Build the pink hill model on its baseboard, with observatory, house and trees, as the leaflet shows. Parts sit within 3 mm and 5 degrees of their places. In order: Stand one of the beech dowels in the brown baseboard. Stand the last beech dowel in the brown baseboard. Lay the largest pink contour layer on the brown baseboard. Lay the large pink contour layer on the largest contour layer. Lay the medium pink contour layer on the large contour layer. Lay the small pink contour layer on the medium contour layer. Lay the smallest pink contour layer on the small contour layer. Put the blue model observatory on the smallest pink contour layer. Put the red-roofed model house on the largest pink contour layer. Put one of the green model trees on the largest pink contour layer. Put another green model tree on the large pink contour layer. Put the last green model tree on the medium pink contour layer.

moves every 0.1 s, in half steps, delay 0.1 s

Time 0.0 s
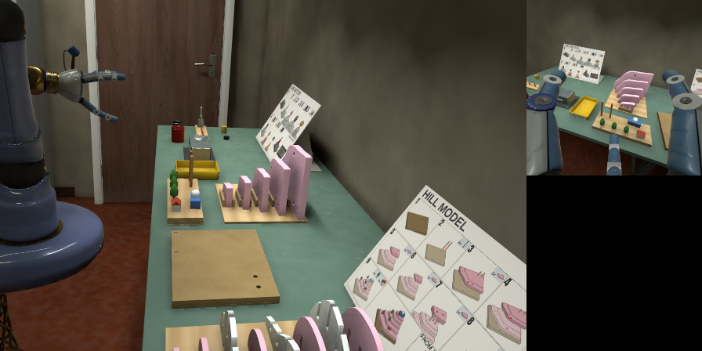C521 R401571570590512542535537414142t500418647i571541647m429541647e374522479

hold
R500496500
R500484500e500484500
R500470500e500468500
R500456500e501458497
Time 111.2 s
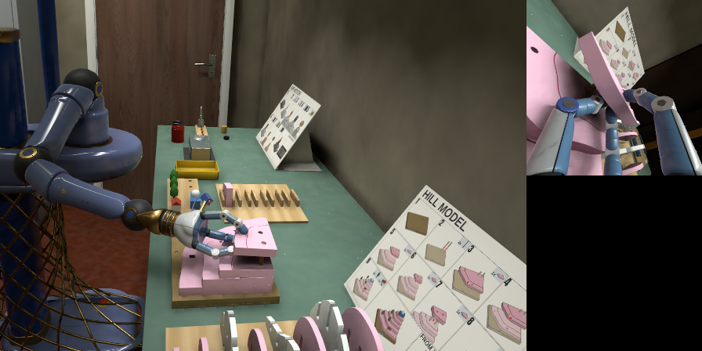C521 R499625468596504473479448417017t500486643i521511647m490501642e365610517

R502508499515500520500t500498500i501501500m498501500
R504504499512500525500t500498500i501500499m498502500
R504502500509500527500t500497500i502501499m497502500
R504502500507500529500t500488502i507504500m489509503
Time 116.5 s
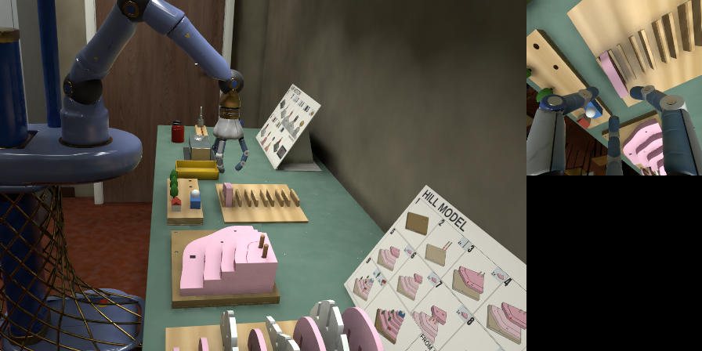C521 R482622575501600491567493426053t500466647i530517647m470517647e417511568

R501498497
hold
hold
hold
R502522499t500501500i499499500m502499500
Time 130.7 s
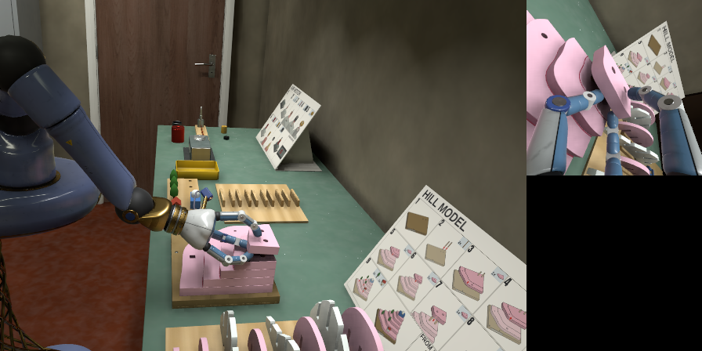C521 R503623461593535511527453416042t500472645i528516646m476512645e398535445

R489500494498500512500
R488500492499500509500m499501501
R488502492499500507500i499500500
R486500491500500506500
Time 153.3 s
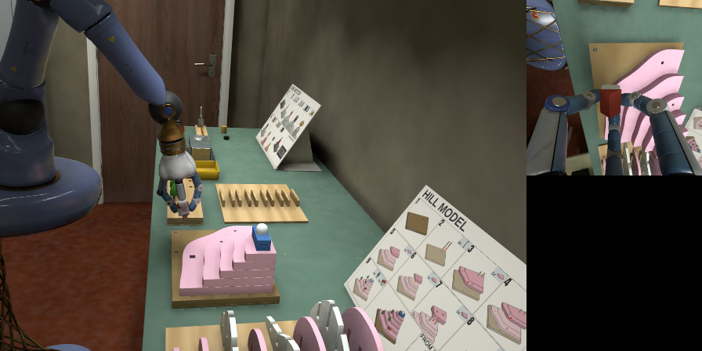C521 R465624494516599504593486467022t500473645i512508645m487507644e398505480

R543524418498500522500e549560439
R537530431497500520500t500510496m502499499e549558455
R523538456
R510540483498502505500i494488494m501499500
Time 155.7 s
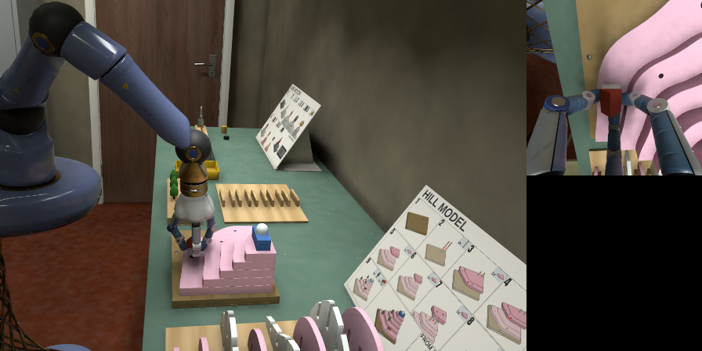C521 R473638478505599509596497471023t500472645i514508645m487507644e409522464

R497510499501500493500
R498510501502500495500
hold
hold
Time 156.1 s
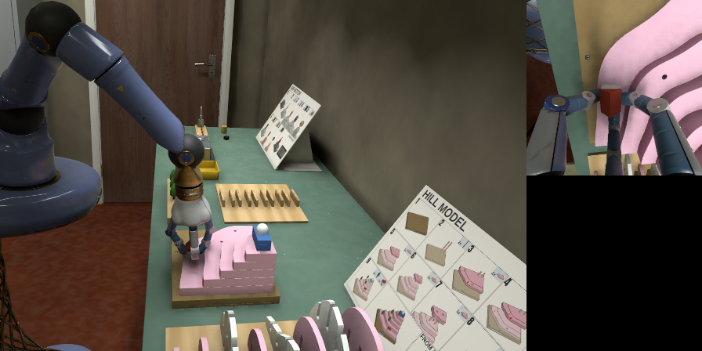C521 R472640478509599510595494470023t500472645i514508645m487507644e408522463

hold
R500500500
R497500499
R496500500
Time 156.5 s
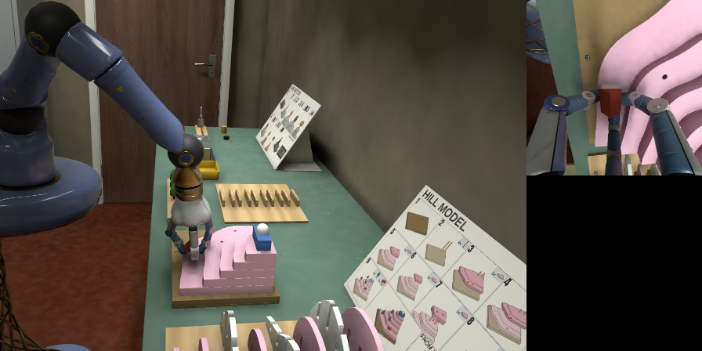C521 R472640478509599510595494470023t500472645i514508645m487507644e408522463

R494500500t500503499i499496499
R491500504t500501500i499499500
R490498506t500499500i501500500m499500500
R492490507t500498500i501500500m499501500
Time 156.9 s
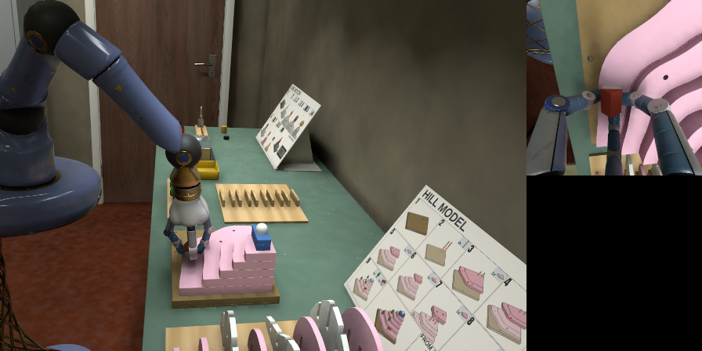C521 R471640478509599510595494470025t500473645i514511646m486508644e407521464

R494482507499500498500t500497500i502499500m498501500
R494466507499500496500t500497500i502498499m498501500
R491452510497500493500t500499500
R492448512499500492500t500502500
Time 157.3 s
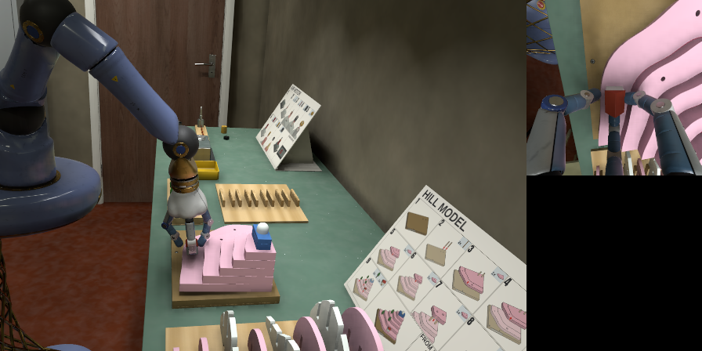C521 R470633480512599508595491470034t500469645i519515647m482510645e403516466

R490452513499500492500t500503500i499495498m501499499e464468512
R495472504t500502501i506502500m494503501
R500490500499500498500i507504501m493504501
Rt500499501m493504502
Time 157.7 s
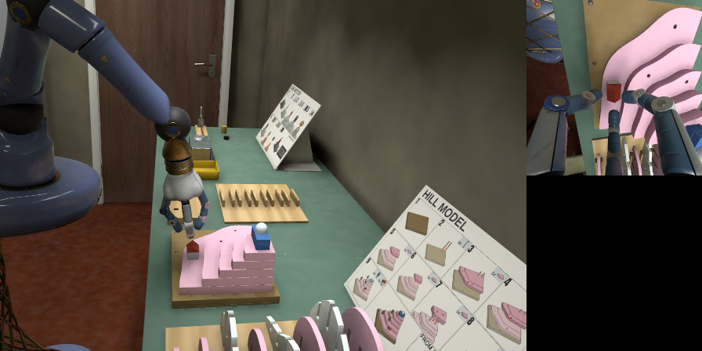C521 R469627481516598507595487470035t500472646i522512646m479512645e398511468

hold
Ri502501501
Rm499501500
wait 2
R499494524503504497500t500498500i501501499m499501500
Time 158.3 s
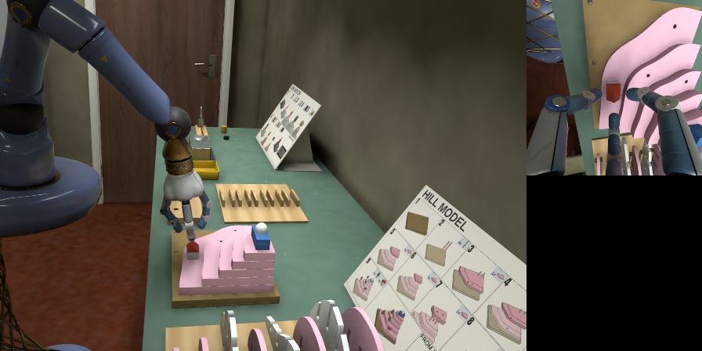C521 R469627481516598507595487471042t500471646i525514647m475514646e398511468

R501488551504508494500
R501482577507514491500t500499500i501501500
R501480594508516488500
R499478604510518487500
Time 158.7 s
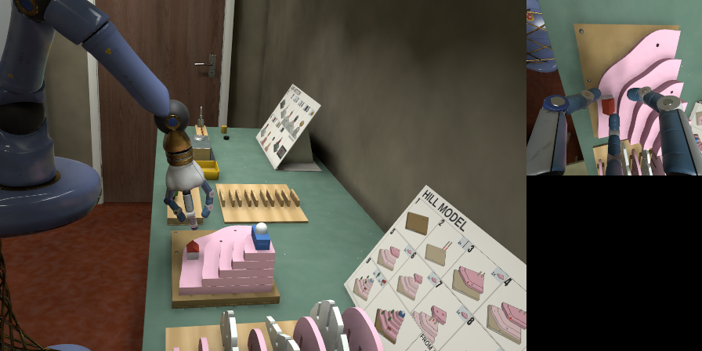C521 R470624496523597510591482461045t500470646i526515647m474515646e398506477

R498478608512518487500
R498478608512520487500
R498480607510518487500
R494482608509520490500
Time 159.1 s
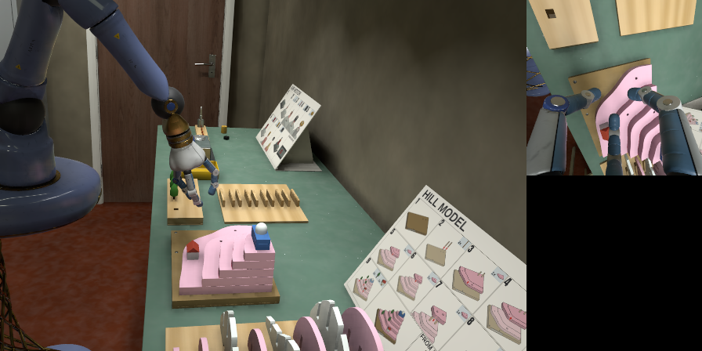C521 R470619518534593512582477448045t500470646i526515647m474515646e397500493

R488484608509520494500
R481486609507520497500e489488580
R477490608505520502500e489494575
R470494607502522506500e492498570
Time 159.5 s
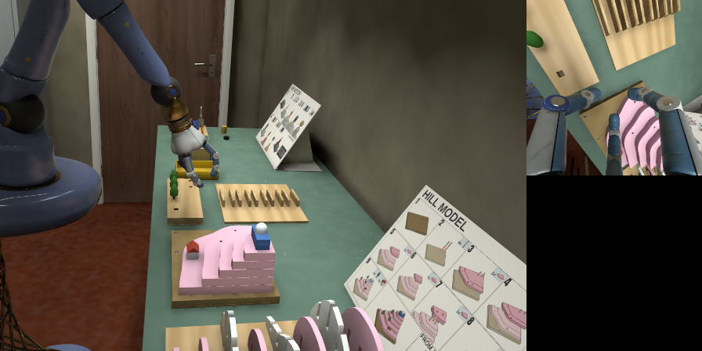C521 R467616541537592511573478435045t500470646i526515647m474515646e395497511

R463498607502522510500
R456502604502522514500
R449508598501522519500
R447510593498520522500
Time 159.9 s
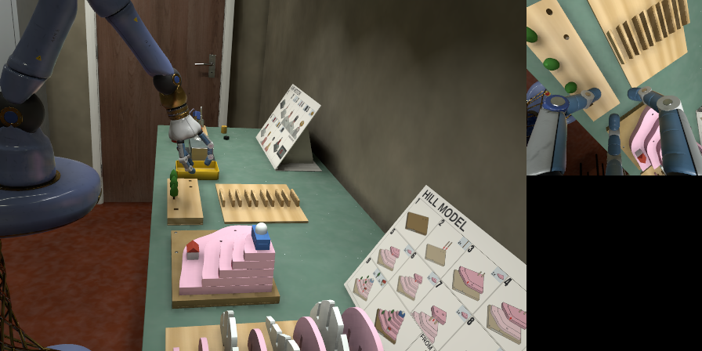C521 R458617563530595506563485424045t500470646i526515647m474515646e396498522

R442514592497520525500
R440516591498520527500
R440516591498520527500
R444518585498520527500
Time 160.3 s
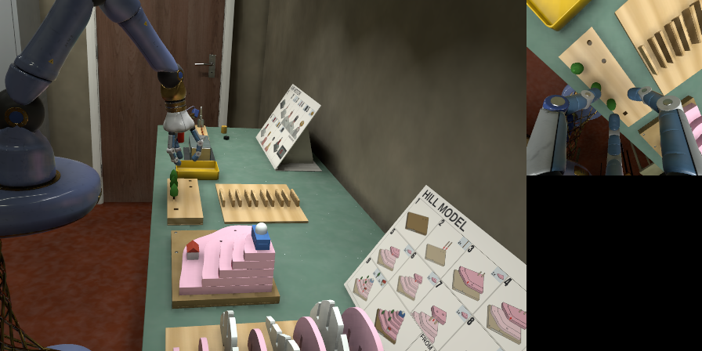C521 R446620582512599501553494415045t500470646i526515647m474515646e402504532

R450522574499518524500
R464532551500512517500
R482536525e527526519
R496524506e517516506
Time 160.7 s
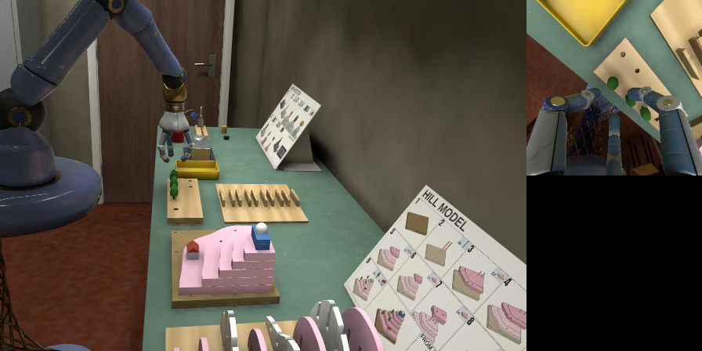C521 R438626593500600499545499411045t500470646i526515647m474515646e408510540

R500510500501500502500e507506501
hold
hold
hold
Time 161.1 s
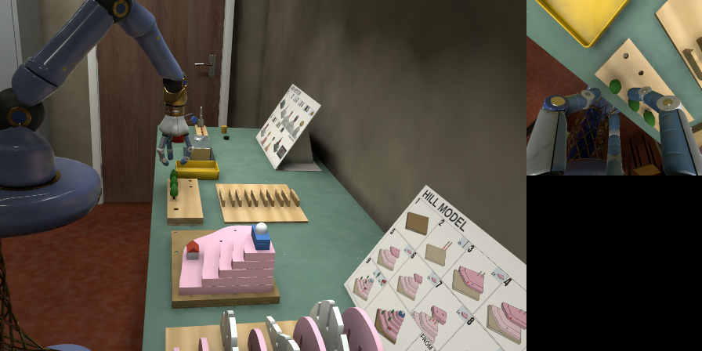C521 R438628594499600500545500411045t500470646i526515647m474515646e408511540

hold
hold
R502518499t500501500i498499500m501499500
R504538499t500505499i493496498m506496498
R504548499t500501500i498499500m501499500
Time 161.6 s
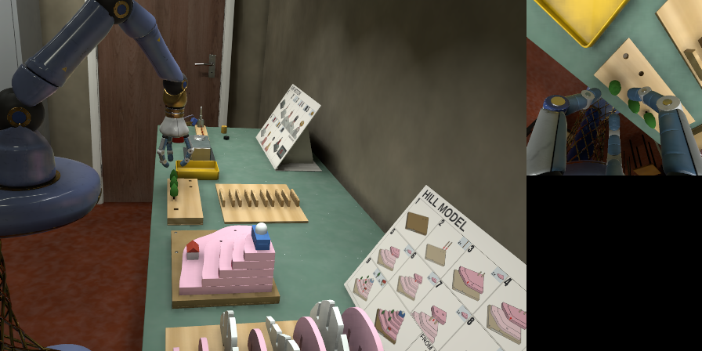C521 R438631593499600500545500411041t500471646i524514646m476514646e410513542

R502544499t500504499i494496498m506497498
R500540500501500497500t500499501i502501501m498501501
R500536500
R500520500
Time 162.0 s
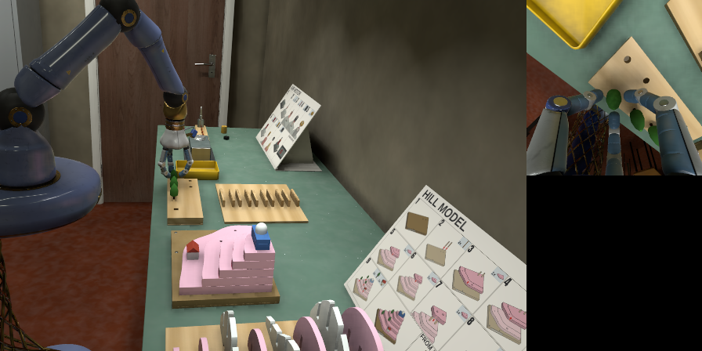C521 R438640593500600500545500411038t500472647i523513646m477513646e413517545

R500506500500500500500
hold
Rt500503500i497498500m502499500
Rt500506500i495497500m504498500
hold
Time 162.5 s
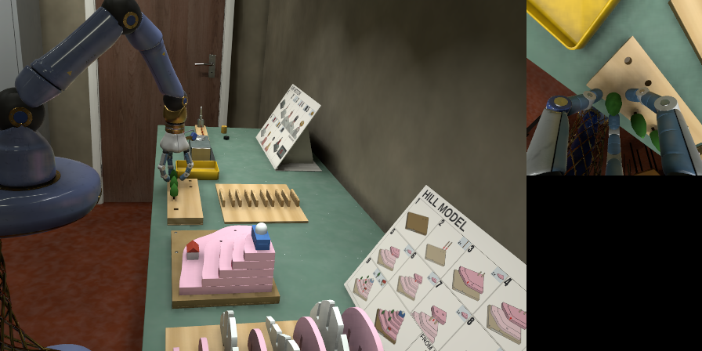C521 R439641593500600500545500411035t500475647i522513647m477513646e413517546

Rt500506500i495497500m504498500
Rt500506500i495497500m504498500
Rt500505500i495497500m504498500
Rt500506500i495497500m504498500
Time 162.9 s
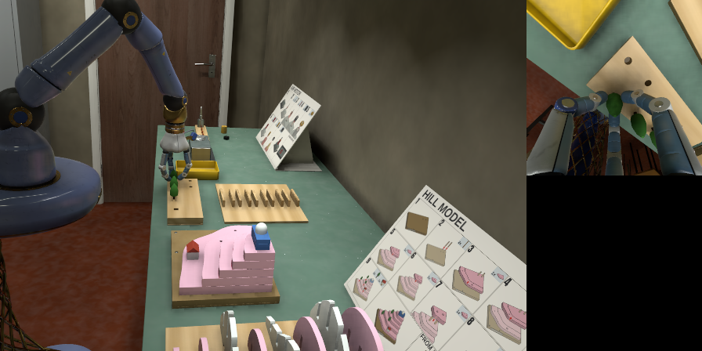C521 R438641593500600500545500411023t500481647i516509647m482511647e413517546

Rt500501500i499499500m504498500
Rt500504498i495497497m504498498
Rt500508496i490494494m509495495
Rt500511495i487493493m511493494
Rt500508496i490494495m509495495
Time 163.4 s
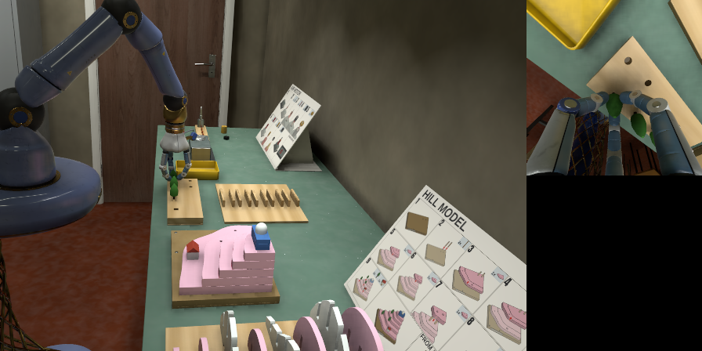C521 R439641593500600500545500411020t500483647i515509647m483510646e413517546

hold
hold
hold
hold
